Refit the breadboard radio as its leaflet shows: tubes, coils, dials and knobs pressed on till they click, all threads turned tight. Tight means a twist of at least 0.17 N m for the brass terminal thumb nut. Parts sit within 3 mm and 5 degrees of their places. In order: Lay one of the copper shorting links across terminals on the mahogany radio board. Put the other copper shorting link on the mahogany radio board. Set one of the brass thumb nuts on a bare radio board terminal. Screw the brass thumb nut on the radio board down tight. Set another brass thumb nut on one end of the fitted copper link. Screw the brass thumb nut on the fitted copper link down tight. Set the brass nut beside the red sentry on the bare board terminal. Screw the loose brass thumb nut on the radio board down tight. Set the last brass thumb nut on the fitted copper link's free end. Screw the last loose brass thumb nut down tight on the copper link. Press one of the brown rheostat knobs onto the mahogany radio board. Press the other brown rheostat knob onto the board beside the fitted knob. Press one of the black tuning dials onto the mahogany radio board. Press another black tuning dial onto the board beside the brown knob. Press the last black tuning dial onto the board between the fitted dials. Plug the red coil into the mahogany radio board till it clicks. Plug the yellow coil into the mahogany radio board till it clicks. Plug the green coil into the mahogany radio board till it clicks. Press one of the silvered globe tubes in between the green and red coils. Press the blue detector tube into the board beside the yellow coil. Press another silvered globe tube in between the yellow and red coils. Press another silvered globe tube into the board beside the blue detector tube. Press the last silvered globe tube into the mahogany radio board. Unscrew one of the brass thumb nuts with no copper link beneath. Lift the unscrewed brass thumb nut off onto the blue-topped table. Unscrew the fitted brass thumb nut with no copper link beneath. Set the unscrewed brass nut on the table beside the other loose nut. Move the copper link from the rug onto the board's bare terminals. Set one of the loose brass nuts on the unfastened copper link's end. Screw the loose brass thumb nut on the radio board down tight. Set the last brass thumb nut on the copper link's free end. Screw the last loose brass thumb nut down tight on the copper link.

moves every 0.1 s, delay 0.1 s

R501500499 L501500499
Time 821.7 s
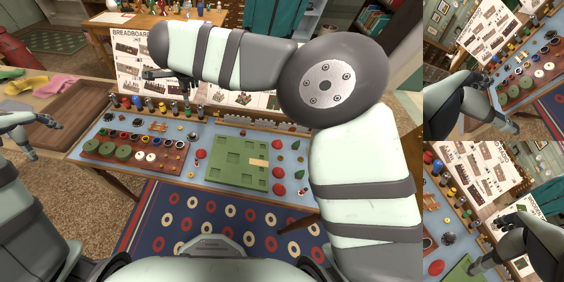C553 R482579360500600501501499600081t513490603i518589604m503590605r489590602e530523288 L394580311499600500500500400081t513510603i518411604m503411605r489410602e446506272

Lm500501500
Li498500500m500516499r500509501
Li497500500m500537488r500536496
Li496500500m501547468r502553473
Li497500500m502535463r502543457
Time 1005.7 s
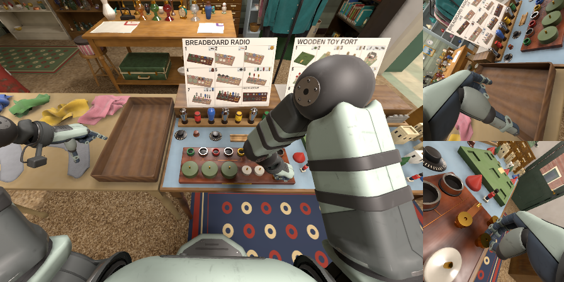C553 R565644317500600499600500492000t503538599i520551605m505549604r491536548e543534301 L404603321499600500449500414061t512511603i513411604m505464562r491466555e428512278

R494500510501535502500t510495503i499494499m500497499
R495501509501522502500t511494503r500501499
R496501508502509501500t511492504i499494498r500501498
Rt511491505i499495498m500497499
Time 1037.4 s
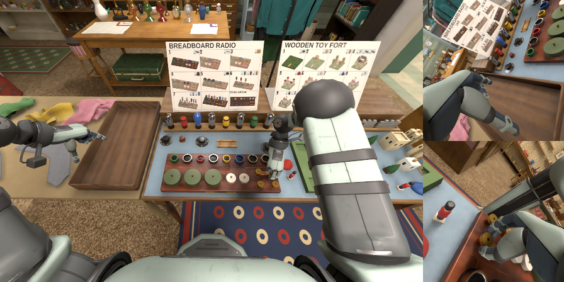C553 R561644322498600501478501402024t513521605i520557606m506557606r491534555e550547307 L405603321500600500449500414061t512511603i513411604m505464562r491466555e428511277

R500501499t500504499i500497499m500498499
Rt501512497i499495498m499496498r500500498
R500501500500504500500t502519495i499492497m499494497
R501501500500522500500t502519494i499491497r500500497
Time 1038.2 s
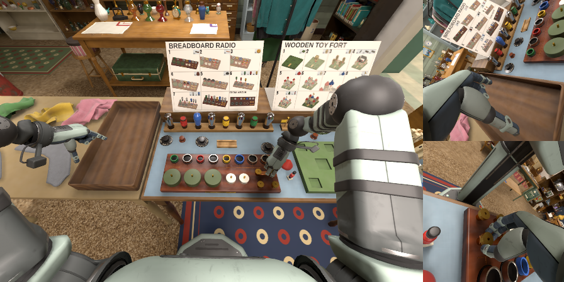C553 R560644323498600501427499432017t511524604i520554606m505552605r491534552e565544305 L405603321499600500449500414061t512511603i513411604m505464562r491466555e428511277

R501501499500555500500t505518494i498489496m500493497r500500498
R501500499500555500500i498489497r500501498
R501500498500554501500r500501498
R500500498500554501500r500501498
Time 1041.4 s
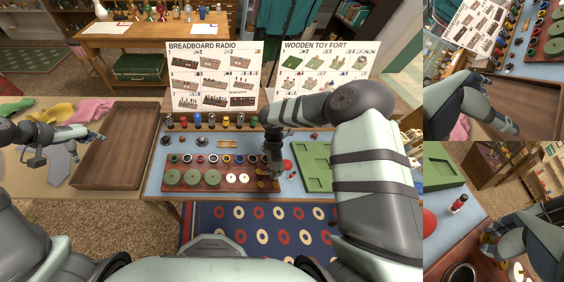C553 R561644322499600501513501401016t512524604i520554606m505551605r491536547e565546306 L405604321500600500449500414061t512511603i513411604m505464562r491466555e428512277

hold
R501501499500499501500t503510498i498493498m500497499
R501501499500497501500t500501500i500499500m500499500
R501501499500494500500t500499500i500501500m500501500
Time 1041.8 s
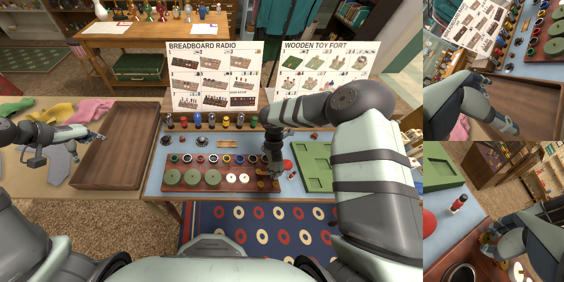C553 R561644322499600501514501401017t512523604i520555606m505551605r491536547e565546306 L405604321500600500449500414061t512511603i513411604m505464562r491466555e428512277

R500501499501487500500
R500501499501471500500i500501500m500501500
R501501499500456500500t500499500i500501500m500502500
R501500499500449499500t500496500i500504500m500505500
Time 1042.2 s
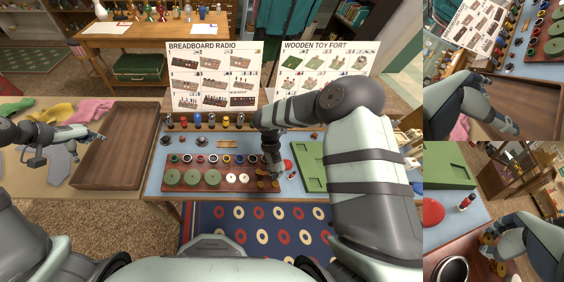C553 R561644322499600501543502410020t513522604i520557606m505553605r491536547e559544306 L405604321499600500449500414061t512511603i513411604m505464562r491466555e428512277

R501500498500447499500t500493500i500507499m500510500r500499504
R501500498501447500500t500495500i500505499m501511499
R501501499500447500500t500498500m500505500r500499504
R502501499500447500500r500499504
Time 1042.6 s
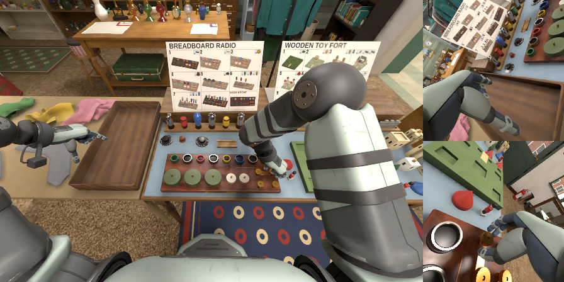C553 R561644322499600501597501476034t512516604i520563605m505564605r491535551e542536301 L405604321500600500449500414061t512511603i513411604m505464562r491466555e428512277

R502501499501447500500r500499504
R501500500501447500500i499499500m500499500
R500500500501447500500r500500502e504491495
R501501500500447500500
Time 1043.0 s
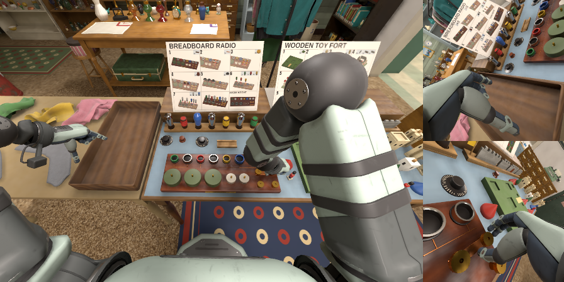C553 R561644322499600500591501542034t512516604i520562605m505563605r491534555e538532298 L405604321500600500449500414061t512511603i513411604m505464562r491466555e428512277

R501501500500448500500
R501501500501456500500e538492499
R501501500501464501500e536492497
R501500500501468501500e535492495
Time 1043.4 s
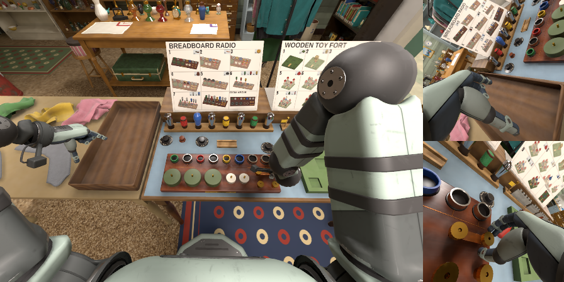C553 R561644322499600500543500590033t512516604i519562605m505563605r491534555e549529297 L405603321500600500449500414061t512511603i513411604m505464562r491466555e428511277

R500500501501468500500e539494494
R500501500500469500500e546499493
R501500501500469500500
R501500501501467500500
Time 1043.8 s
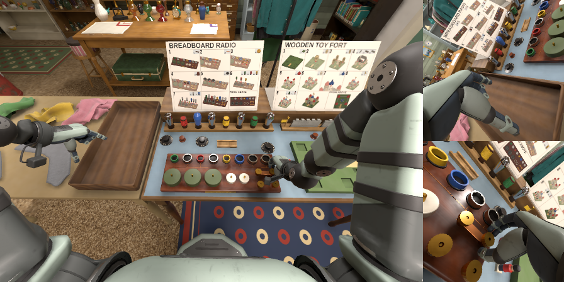C553 R561644322499600501500499600033t512516604i519562605m505563605r491534555e564527295 L405603321500600500449500414061t512511603i513411604m505464562r491466555e428512277

R500501500501462500500
R499501500500456500500
R499500500500451500500
R500501500500448500500
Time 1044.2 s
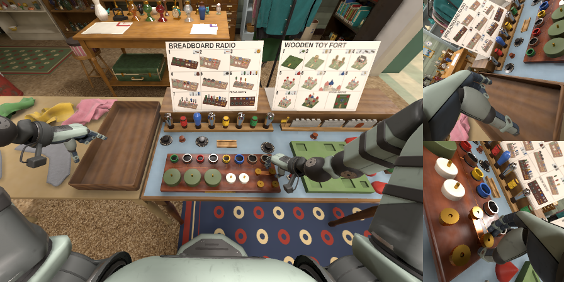C553 R561643323499600501446498584033t512516604i519562605m505563605r491534555e584530291 L405603321499600500449500414061t512511603i513411604m505464562r491466555e428511277

R500501500500447500500e495510510
R499501499500447500500
R499501498500446500500
R499501498500447500500
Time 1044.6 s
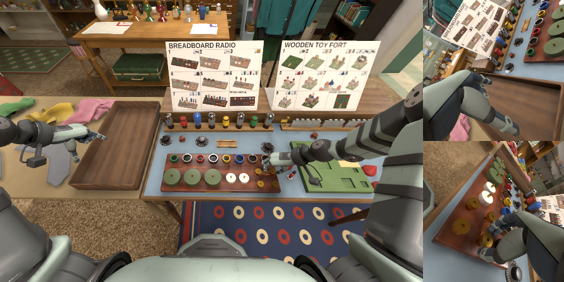C553 R561644323499600501403498522033t512516604i519562605m505563605r491534555e583534294 L405603321499600500449500414061t512511603i513411604m505464562r491466555e428511277

R499501498500447499500
R499501499500447499500
R499501499500447500500
R500501498500447500500
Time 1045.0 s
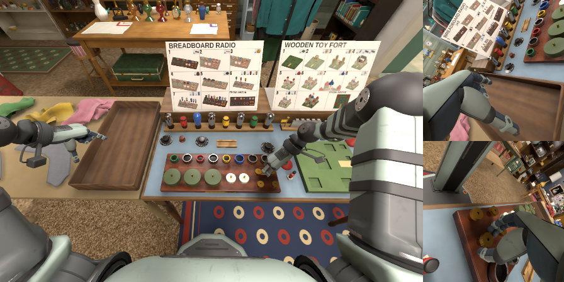C553 R560644323498600502415500447033t512516604i519562605m505563605r491534555e573540302 L405603321499600500449500414061t512511603i513411604m505464562r491466555e428511277

R500501498500447499500
R500501498500449499500
R499501498499465499500
R499501499500485500500
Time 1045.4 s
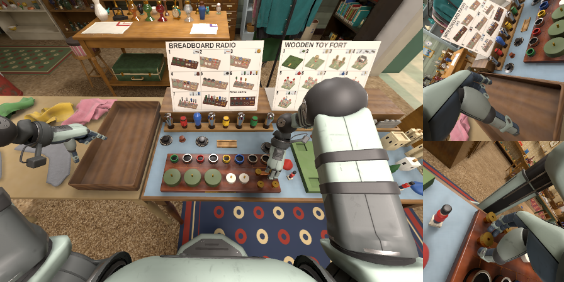C553 R561644322498600501474501403033t512516604i519562605m505563605r491534555e554546306 L405603321499600500449500414061t512511603i513411604m505464562r491466555e428511277

R501501499
hold
Rt500501500
R501500500500501500500t500504500i500496500m500496500
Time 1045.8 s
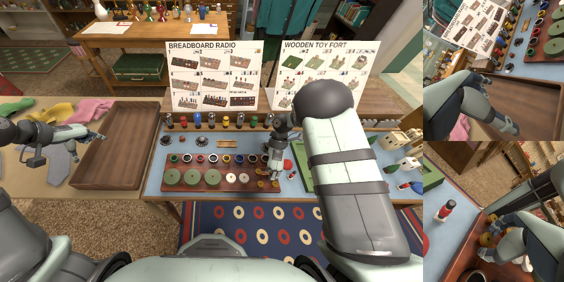C553 R560644322498600501480501402033t512516604i519562605m505563605r491534555e549547307 L405603321499600500449500414061t512511603i513411604m505464562r491466555e428511277

R502500500499502499500t500507500i500493500m500492500
R503501499t500510500i500490500m500490500
R502501499500501500500t500503500i500499500m500499500
Rt501507498i500498499m500499499r500500498
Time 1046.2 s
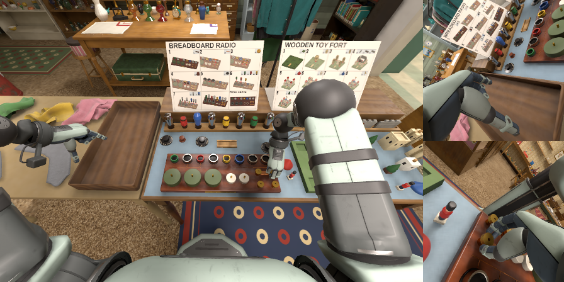C553 R561644322499600500478500402020t512522605i520555606m505555605r491534555e550547307 L405603321500600500449500414061t512511603i513411604m505464562r491466555e428511277

Rt502513496i499495498m500496498
Rt502514496i499494498m500495498r500500498
R500501498500502500500t502514496i499492498m500494498r500500498
R500501498500518500500m500494498r500500498
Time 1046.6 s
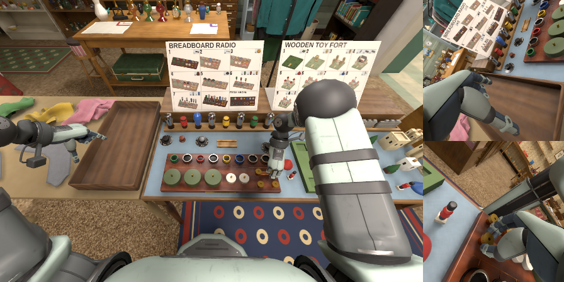C553 R561644323499600500478500402018t512524604i520556605m505555604r491534553e550547307 L405603321500600500449500414061t512511603i513411604m505464562r491466555e428511277

R501500499500539500500t502515495i499492498m500494498r500500498
R501500499500551500500t502517495i499492498m500494498r500500498
R501501499501554500500r500500498
R501500499501554500500r500501498
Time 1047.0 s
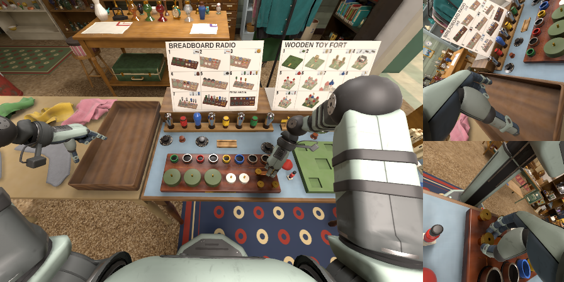C553 R561644323499600501422500437017t512525604i520555605m505554605r491534550e569542304 L405603321499600500449500414061t512511603i513411604m505464562r491466555e428511277

R501500500500553501500r500501498
R501501500500553501500
R501500500501554500500i498491497r500501498
R501500499501555500500
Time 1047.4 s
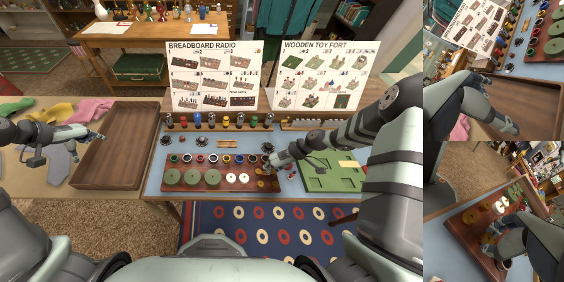C553 R561644323499600500400499501017t512525604i520555605m505555605r491535548e579538298 L405603321499600500449500414061t512511603i513411604m505464562r491466555e428511277

R501501499500554500500
R501501500500553500500
R501500500500553500500
R501500499501551499500
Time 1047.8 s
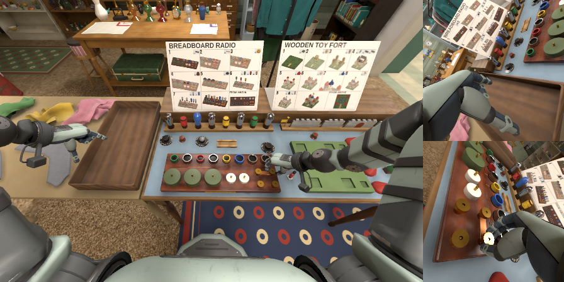C553 R561644323498600500430499572017t512525604i520555605m505554605r491536547e585532292 L405603321499600500449500414061t512511603i513411604m505464562r491466555e428511277

R501501499501547499500
R502501499500543499500e477492505
R502501499500537500500e479494505
R502501499500533500500e472497508
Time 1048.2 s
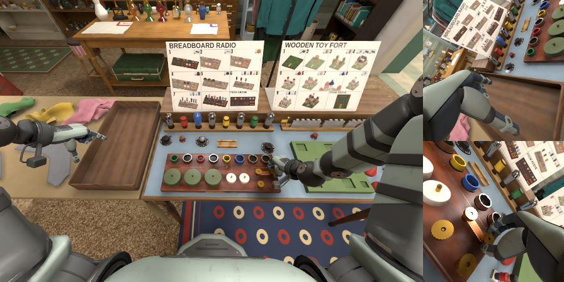C553 R562644322499600500490500599017t513525604i520556605m505554605r491536547e579528292 L405604321500600500449500414061t512511603i513411604m505464562r491466555e429512277

R502501499500532500500e463500511
R502501499500532499500e455503512
R502501499500533499500e452506511
R502501499501534499500
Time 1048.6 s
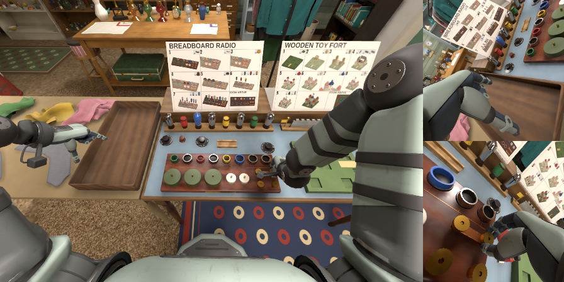C553 R561644322499600500534501594017t513525604i520556605m505554605r491536547e565528296 L405604321499600500449500414061t512511603i513411604m505464562r491466555e428512277

R502501499501539500500
R502501499500547500500
R502501499500553500500
R502501499501555499500
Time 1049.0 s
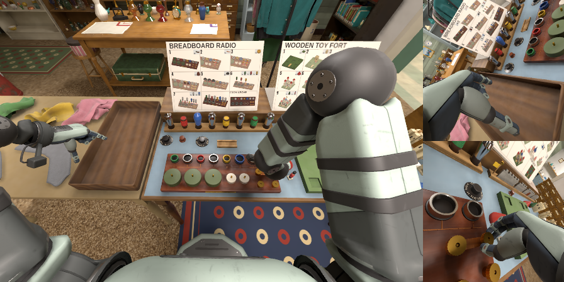C553 R562644322498600500582501558017t513525604i520555605m505554605r491536547e546531298 L405604321500600500449500414061t512511603i513411604m505464562r491466555e429511277

R502501499500555499500
R501501499500554500500
R501501499500555501500
R501501499500555501500
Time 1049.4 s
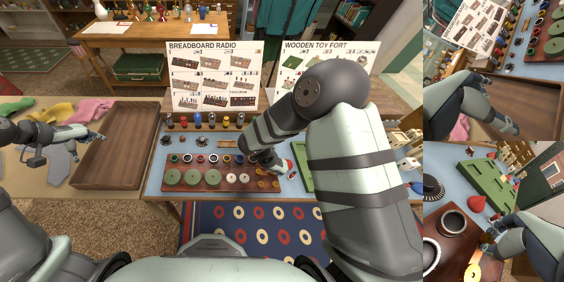C553 R561644322500600501598501482017t513524604i520555605m505554604r491536547e544535301 L405604321500600500449500414061t512511603i513411604m505464562r491466555e429511277

R501501499500554500500
R501501499500554500500
R501501499500554501500
R501501499500554501500
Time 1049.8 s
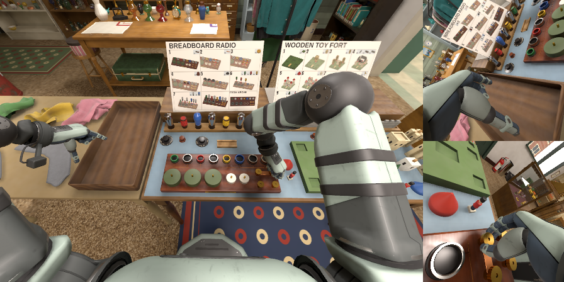C553 R562644322500600501556501417017t512524604i520555605m505554605r491536547e554543305 L405604321500600500449500414061t512511603i513411604m505464562r491466555e428511277

R501501499500540500500
R501501498500519500500
hold
hold
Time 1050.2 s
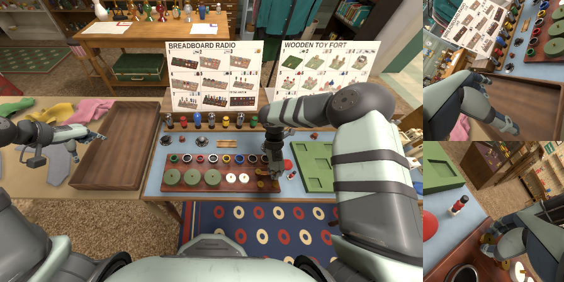C553 R561644322500600501512501401017t512524604i519555605m505554605r491536547e567548306 L405603321499600500449500414061t512511603i513411604m505464562r491466555e428511277

Rt503517494i499493498
R500501499500498501500t501508498i500496499m500497499
R500501499500496500500t499500500i500501500m500500501
R500500499500493500500t500499500m500501500
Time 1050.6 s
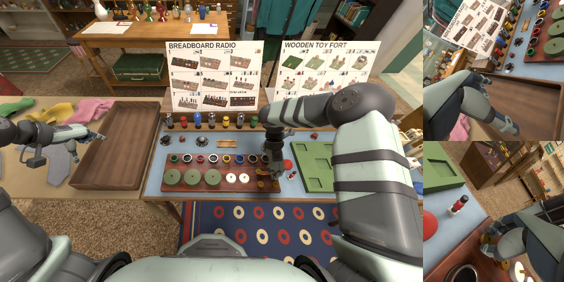C553 R561644323499600501513501401018t512524604i520555605m505554605r491536547e567548306 L405603321500600500449500414061t512511603i513411604m505464562r491466555e428511277

R500500499500487500500
R500501499500471500500t500500499i500501500m500501500
R501501498501455500500t500499500i500502500m500502500
R501500498501448500500t500495500i500505500m500506500r500500501
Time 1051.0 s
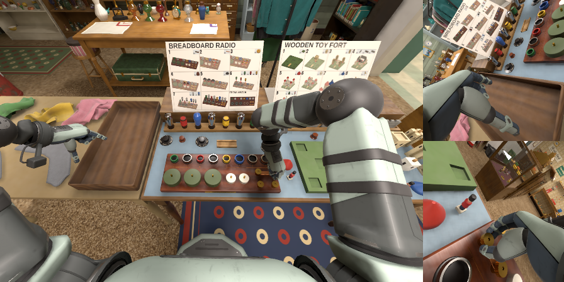C553 R561644322499600500542501409022t512521604i520557605m505556605r491536547e560546306 L405603321499600500449500414061t512511603i513411604m505464562r491466555e428511277

R501500498500447500500t500493500i500505500m500506500r500499504
R501501499500447500500t500495500r500498505
R502501499500447500500t500498500r500498506
R501500499500448500500t500501500
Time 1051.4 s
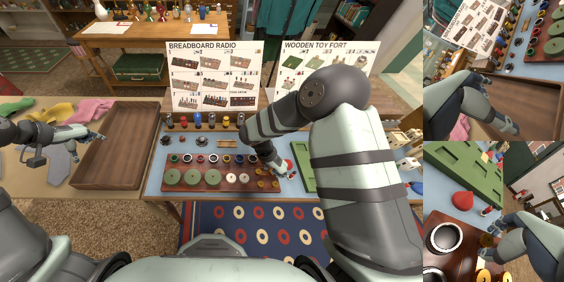C553 R562644322499600500594501466033t512516604i520562605m505562605r491534551e547538303 L405604321500600500449500414061t512511603i513411604m505464562r491466555e428511277

R501500499500448500500r500500503
R501501500501447500500e497488492
R502501500501447500500
R501501500501447500500
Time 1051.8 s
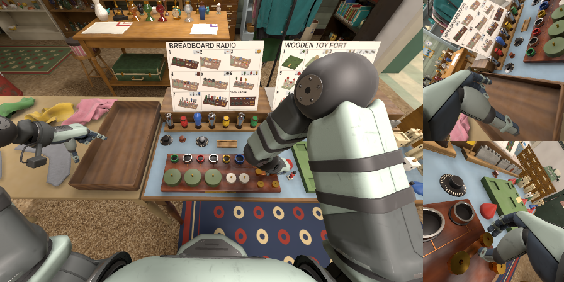C553 R562644322499600500591501542033t512517604i520562605m505562605r491534555e543532299 L405603321500600500449500414061t512511603i513411604m505464562r491466555e428511277

R501501500500448500500
R501500500500455500500e534490497
R501500500501464501500e529490494
R500501500501468501500e531491493
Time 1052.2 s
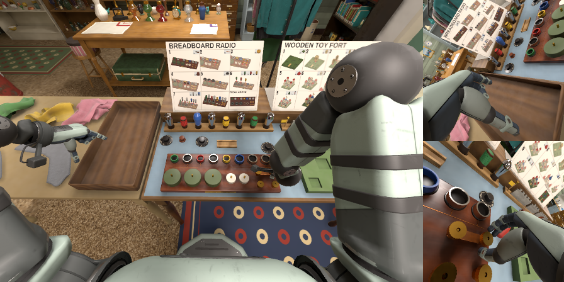C553 R562644322499600500543500590032t512517604i520562605m505562605r491534555e552529298 L405603321499600500449500414061t512511603i513411604m505464562r491466555e428512277

R500500501500469500500e538494492
R501500501500469500500e541498492
R501500501500468500500
R500500500500466500500
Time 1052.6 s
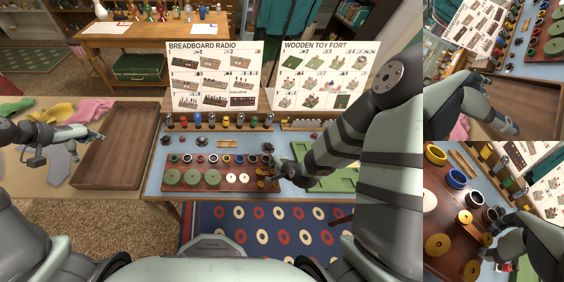C553 R562644323500600500494500600032t512517604i520562605m505562605r491534555e571527294 L405603321500600500449500414061t512511603i513411604m505464562r491466555e428512277

R500501500500461501500
R500501500500455501500
R500501500501450500500
R499501500501448500500e505509504
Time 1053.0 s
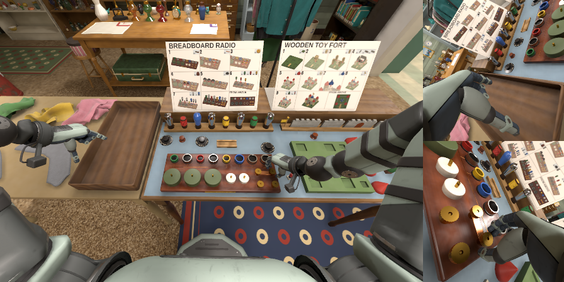C553 R561643323499600501444499583032t512517604i520562605m505562605r491534555e585530290 L405603321499600500449500414061t512511603i513411604m505464562r491466555e428511277

R499501500500447500500
R499501500499446500500e484512517
R499501499499447500500
R500501498500447500500
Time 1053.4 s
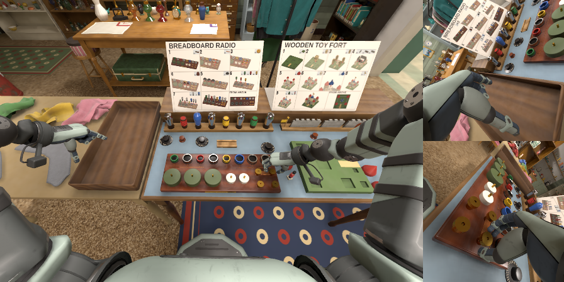C553 R561644324499600501402499520032t512517604i520562605m505562605r491534555e583534294 L405603321499600500449500414061t512511603i513411604m505464562r491466555e428511277

R500501498500447500500
R499501498500447499500
R498501498499447499500
R499501498499447500500
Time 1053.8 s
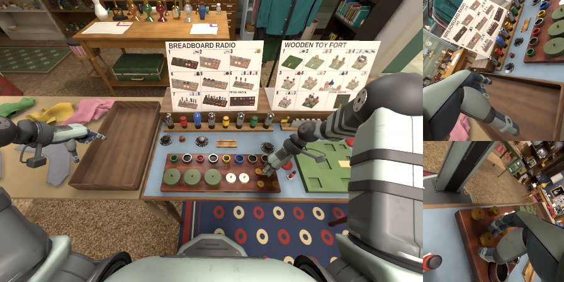C553 R561644323499600502416500446032t512517604i520562605m505562605r491534555e573541302 L405603321499600500449500414061t512511603i513411604m505464562r491466555e428511277

R500501498500447500500
R500501499500450500500
R499501499500467500500
hold
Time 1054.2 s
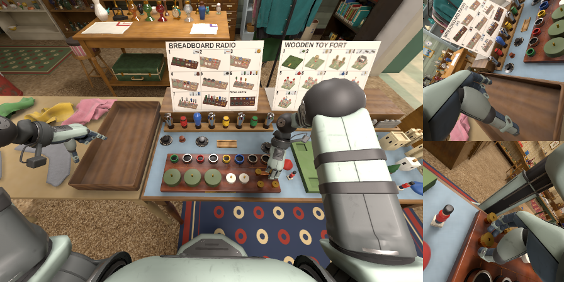C553 R561644323498600501475500403032t512517604i520562605m505562605r491534555e554546307 L405603321499600500449500414061t512511603i513411604m505464562r491466555e428511277

R501501499500498500500
R502501499
hold
Rt500501500m500499500
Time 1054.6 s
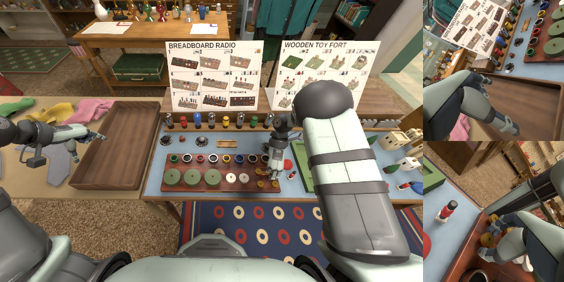C553 R561644323498600501480500402032t512517604i520562605m505562605r491534555e550547307 L405603321499600500449500414061t512511603i513411604m505464562r491466555e428511277

R500500499500502500500t500505500i500497500m500495500
R501501499t500508500i500493500m500492500
R501501499500502500500t500510500i500490500m500493500
Rt500504500i500496500m500495500
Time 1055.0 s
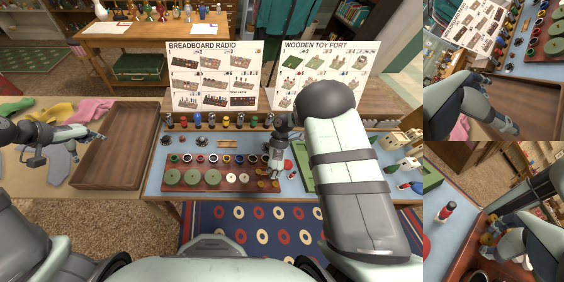C553 R561644323499600501478500402022t512522604i520557605m505556605r491534555e550547307 L405603321499600500449500414061t512511603i513411604m505464562r491466555e428511277

Rt501500500i500501500m500499500
Rt501507498i499498499m500497498
Rt502514495i499494498m500494497r500500497
R501501499500502500500t502519494i499492498m500492497
R501501499500520500500t501517494
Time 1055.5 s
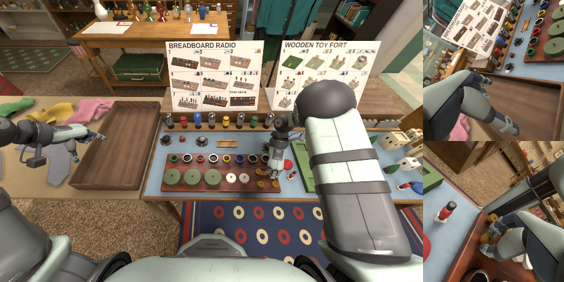C553 R561644323499600501477500403018t513524604i520555605m505554605r491534554e551547307 L405603321500600500449500414061t512511603i513411604m505464562r491466555e428511277

R501500499500542500500i499492498m500491497r500500498
R501500499501553500500t501517495r500500498
R501501499501555500500r500500498
R501500499500555500500t503517495r500500498
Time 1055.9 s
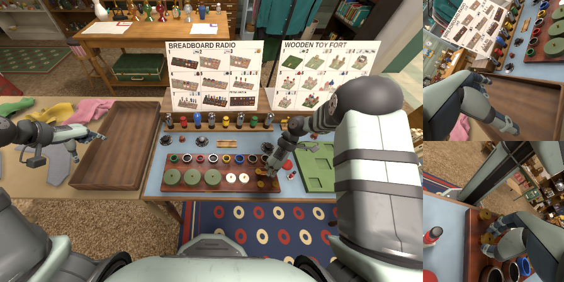C553 R561644323499600501426500433017t511525604i520555605m506554605r491534551e565544305 L405603321499600500449500414061t512511603i513411604m505464562r491466555e428511277

R501500500500555501500
R501501500501555500500r500501498
R501500500501555500500
R501500499500555500500
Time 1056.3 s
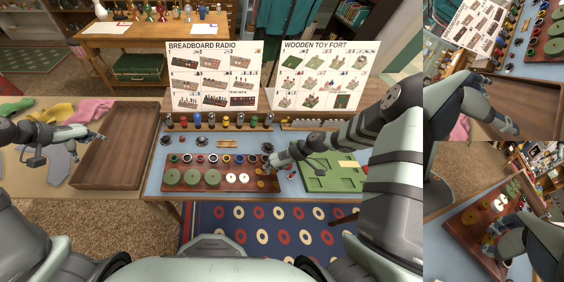C553 R561644323499600501400499507017t512525604i520555605m506554605r491535549e579537298 L405603321499600500449500414061t512511603i513411604m505464562r491466555e428511277

R501501499500555500500r500501499
R501501500501555500500
R501500499501554500500
R501500499500549500500
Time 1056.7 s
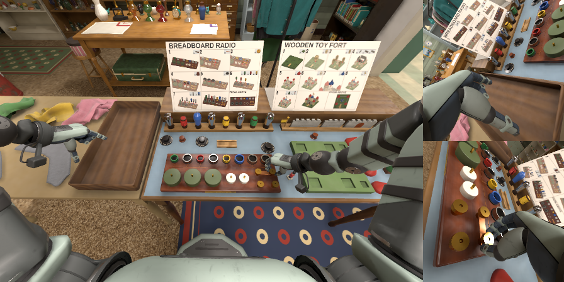C553 R561644323499600501436499577017t512525604i520555605m506554605r491536548e585531292 L405603321499600500449500414061t512511603i513411604m505464562r491466555e428511277

R501501499500544499500e478491505
R501501499500541499500e477492505
R501501499500536500500e474495506
R502501499500533500500e467497509
